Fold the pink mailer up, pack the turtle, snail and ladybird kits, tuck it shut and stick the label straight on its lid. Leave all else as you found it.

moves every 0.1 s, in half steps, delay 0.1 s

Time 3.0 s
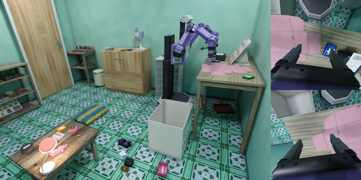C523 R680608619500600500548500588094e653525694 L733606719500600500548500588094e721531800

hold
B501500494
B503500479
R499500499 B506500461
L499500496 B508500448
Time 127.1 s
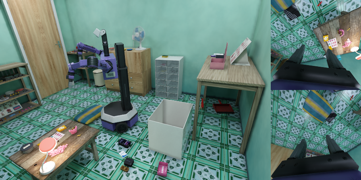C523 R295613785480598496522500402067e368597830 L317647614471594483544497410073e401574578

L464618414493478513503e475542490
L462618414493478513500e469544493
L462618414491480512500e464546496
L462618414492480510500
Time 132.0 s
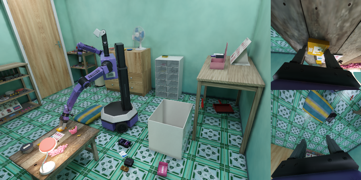C523 R295613785480598496522500402067e367598830 L293737564464584459575500434061e366626596

L500500500500500500497
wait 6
L500492500
L500454498
L500408498e523422454
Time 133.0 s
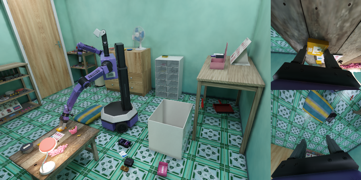C523 R295613785480598496522500402067e367598830 L293737564464584459575500434057e366626596

L500370500e536398440
L502354509500502500500
L507352522500504500500
L516356540500508500500
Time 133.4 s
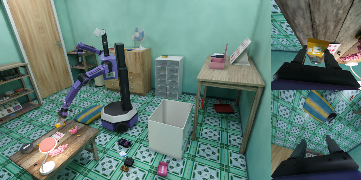C523 R295613785480598496522500402067e367597830 L293720564464584459575500434057e370613588

L523366561500512500500
L530374578500516500500e568420464
L536382588500518498500e566432470
L536384594500518498500e563444475
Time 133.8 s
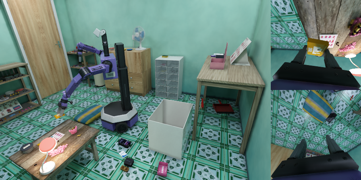C523 R295613785480598496522500402067e367597830 L296698572461584461571500430057e379597581

L536386596500520498500
L535386598500520500500
L537386599500520500500
L537386599500520500500
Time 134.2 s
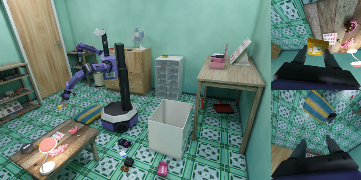C523 R295613785480598496522500402067e367597830 L301680587458584465563500423057e389589577

L538388597500520498500e542460497
L538388597500520498500e536460502
L538388597500520498500e529460507
L537388599500520500500e524456512
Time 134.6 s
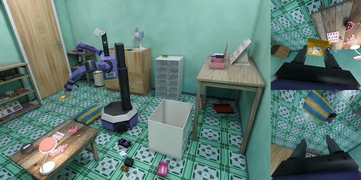C523 R295613785480598496522500402067e367597830 L307661603454584470555500416057e397582576

L537388599500520500500e521452515
L539388599500520500500e518448518
L540388597498520498500e515444524
L539386599498520498500e514442528
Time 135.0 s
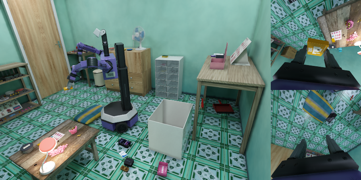C523 R295613785480598496522500402067e367597830 L313644618451584476545501411057e401575578

L537388599500520498500
L537386599500520500500
L537388599500520500500e510442537
L539388599500520498500e501454533
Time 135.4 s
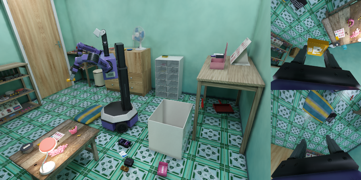C523 R295613785480598496522500402067e367597830 L319626633449584481535500406057e403565583

L539388599500520498500e497460532
L538394595500520498500e487470530
L527422570e487480522
L516454540
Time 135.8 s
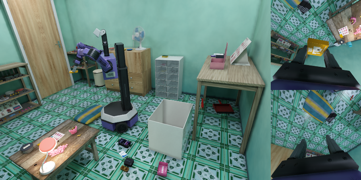C523 R295613785480598496522500402067e367597830 L325608649447584486525500403057e403558588

hold
L501494504
hold
hold
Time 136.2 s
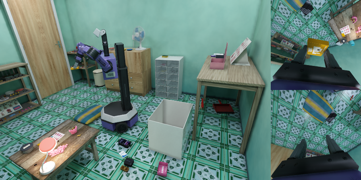C523 R295613785480598496522500402067e367597830 L327602654447584488522500402057e402557590

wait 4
R500494500 L502496500
R500482500e500482500 L502482500e500484498
R500462500e500464500 L500464500e500466498
R502446500e500448500 L500446500e502450498
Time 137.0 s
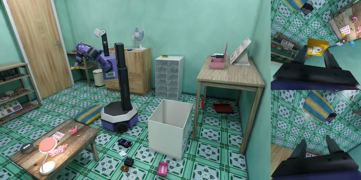C523 R295611785480598496522500402067e367597830 L327601654447584488522500402057e402557590

R502440500e498444500 L500440500e502444500
R500444500e500444500 L500444500e502446498
R500458500e502454500 L500458500e498452498
hold
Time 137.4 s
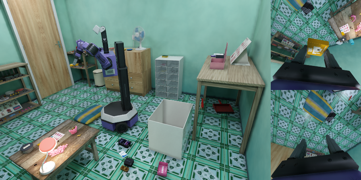C523 R295602785480598496522500402067e367588830 L327592654447584488522500402057e402548590

hold
hold
hold
hold
B497500502
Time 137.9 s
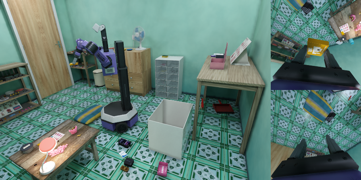C523 R295600785480598496522500402067e368585830 L327590654447584488522500402057e402545590

B491500508
B483500514
B474500518
B467500521
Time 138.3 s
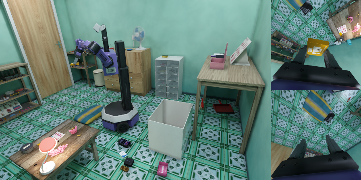C523 R295601781480598495526500403067e366585829 L332590651448584486526500403057e410545590

R502498501 B460500526
L504498501 B455500533
R501498498 L503498499 B449499540
B443499547
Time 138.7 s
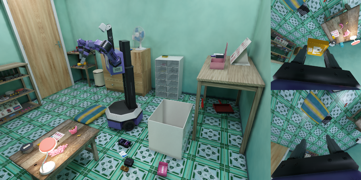C523 R304601772481598493535500406067e370585827 L354590647449584481535500406057e437545594

B438499552
L504498502 B435498556
R502500501 B432498562
B430497565
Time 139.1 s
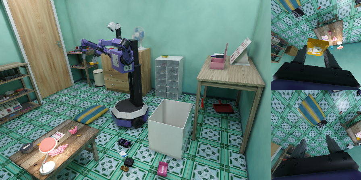C523 R318600762482598491547500412067e376585825 L384590645452584474547500412057e479545606

B428497567
L502498501 B428497569
B428496568
B429496569
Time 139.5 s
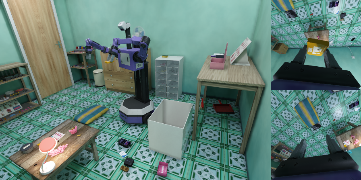C523 R340600749484598487565500424067e383584824 L430590649459584464565500424057e526545628

R499500499 L500500500 B430496566
B433497562
B437497560
B441497556
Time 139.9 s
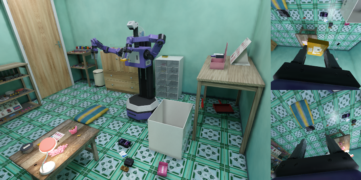C523 R362600741487598484579500438067e389584822 L470590661467584457579500438057e568545659

R497502500 B446497552
B452498545
L497500499 B458498538
B465499532
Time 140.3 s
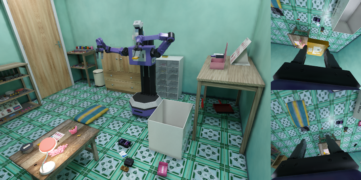C523 R380600738490598482587500451067e394584822 L500590675474584452587500451057e597545689

R498502501 B472499526
B480499519
B487499512
R498500501 L497500499 B495500505
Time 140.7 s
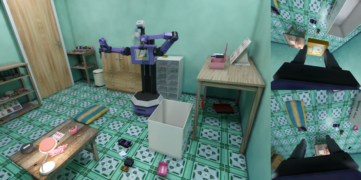C523 R390600738491598481591500458067e397585823 L514590685478584450591500459057e609545706

B499500505
B501500511
L499500498 B500500519
B500500526
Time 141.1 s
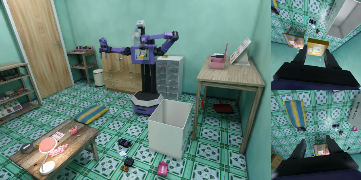C523 R390600738492598481591500459067e397585823 L515590686478584450591500460057e611545709

R502498499 B500500532
R501500497 B500500537
L502502499 B500500543
B500500548
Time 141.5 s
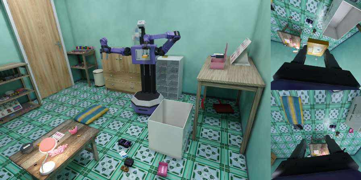C523 R396600726493598481595500468067e395585811 L525590685483584448595500468057e618545716

B500500554
B500500559
R502500498 B500500564
B500500568
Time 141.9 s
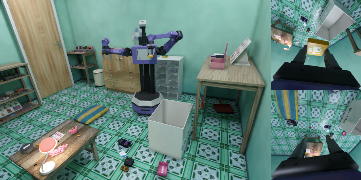C523 R408600705496598480599500483067e394585789 L542590686491584446599500483057e629545731

B500499573
B500499576
B501499579
L502498502 B501499582
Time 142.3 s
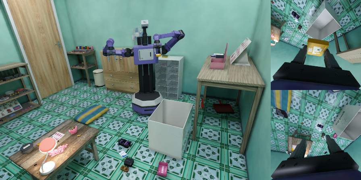C523 R430600682501598480600500505067e398584761 L564590691503584446600500505057e640545754

B500499585
B500499586
B500499586
L500500500 B500499587
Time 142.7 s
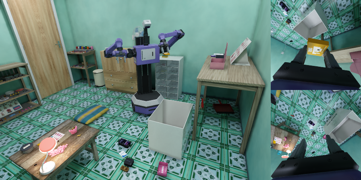C523 R460600661506598480596500529067e410584729 L589590703516584448596500529057e647545782

B501499587
B501499586
B501499585
B500499584
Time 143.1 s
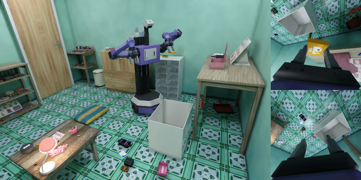C523 R496600647511598482585500552067e430584701 L610590721529584454585500552057e646545812

B500499581
B501499578
B501499574
B501499572
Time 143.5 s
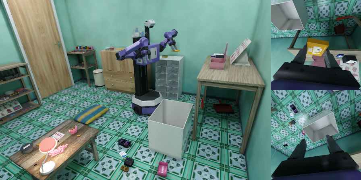C523 R532600644514598485570500571067e455584680 L625590742539584462570500571057e638545840

B501499568
B501499562
B500499557
L499500498 B500499552
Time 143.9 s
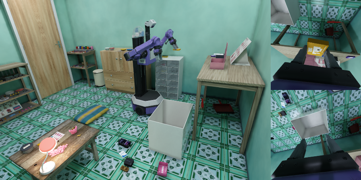C523 R562600648517598489554500584067e479584667 L633590763546584471554500584057e626545861

R497500499 B501499546
B501499539
B501499534
B501499528
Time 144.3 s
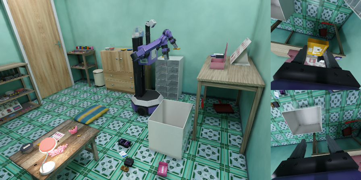C523 R580600653518598491544500590067e497584662 L636590776549584477543500590057e616545873

R498498501 B501499521
L499498498 B500499514
R497500499 B500499507
hold
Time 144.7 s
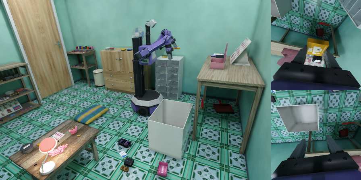C523 R591600657519598492536500593067e506585660 L637590784551584481536500593057e610545879

R497500499
hold
hold
hold
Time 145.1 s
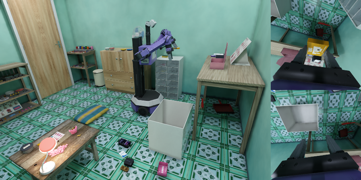C523 R592600657519598492536500593067e506585660 L637590784551584481536500593057e610544879

B501500500
B509500501
B522500502
B537500508
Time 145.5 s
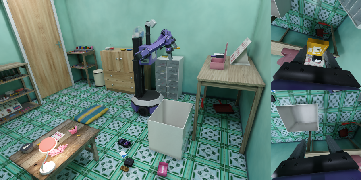C523 R591600657519598492536500593067e507585659 L638590783551584480536500593057e612544878

B549501514
B557502516
B560502514
B559502512
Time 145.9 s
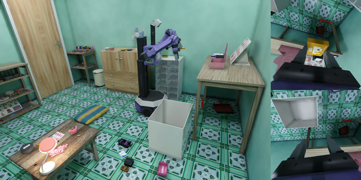C523 R607600651519598492536500593067e525585652 L653590778551584481536500593057e629544872

B554502509
B544502508
B532502505
B517502503
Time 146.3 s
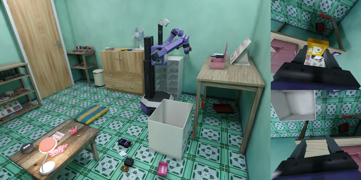C523 R636601643519598493534500594067e550585644 L679590771551584482533500594057e649544865

B509502498
B513502491
B527501484
B541501477
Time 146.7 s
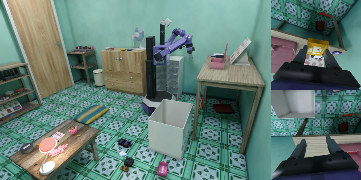C523 R641600642520598493533500594067e557585642 L683589770552584482533500594057e654544864

R509506495 B552500473
L505502496 B559500470
B563500468
B562499469
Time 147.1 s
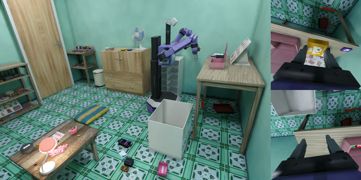C523 R652600630519598492539500592067e567585636 L703590755550584479539500592057e679544851

B558499469
B551500473
B540500479
B527500483
